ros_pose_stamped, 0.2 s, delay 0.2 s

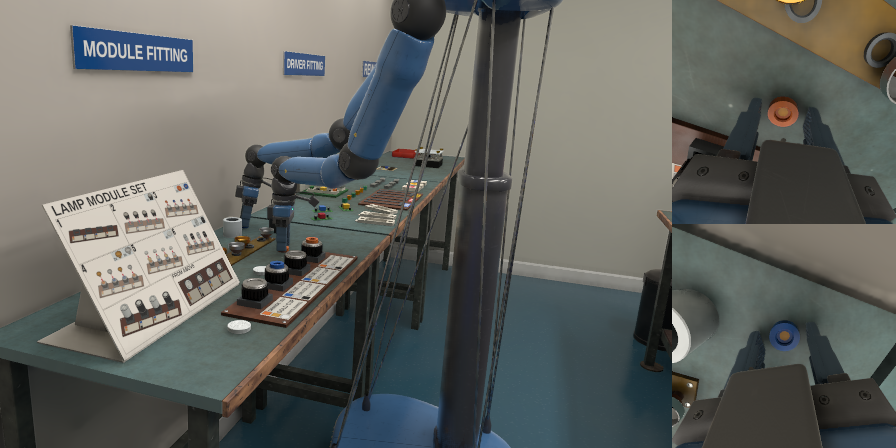R 603 -336 822, 17 5 -98, 31 -95 0, 49. L 423 -109 821, 0 0 -100, 5 -100 0, 49. Base. Camera 94 1486 1314, 11 -96 -25, -99 -12 4
right_pose: {position: {x: 0.6032, y: -0.3359, z: 0.8222}, orientation: {x: -0.984, y: -0.155, z: -0.088, w: 0.014}}
right_gripper: {position: 0.0487}
left_pose: {position: {x: 0.4226, y: -0.1088, z: 0.8212}, orientation: {x: -1.000, y: -0.025, z: 0.000, w: 0.000}}
left_gripper: {position: 0.0492}
base: {forward: 0.0000, left: 0.0000, turn_left: 0.000}

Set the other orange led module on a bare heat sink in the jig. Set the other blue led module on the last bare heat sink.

right_pose: {position: {x: 0.6034, y: -0.3360, z: 0.8188}, orientation: {x: -0.984, y: -0.153, z: -0.089, w: 0.013}}
left_pose: {position: {x: 0.4218, y: -0.1087, z: 0.8174}, orientation: {x: -1.000, y: -0.025, z: 0.000, w: 0.000}}
base: {forward: 0.0000, left: -0.0001, turn_left: 0.000}
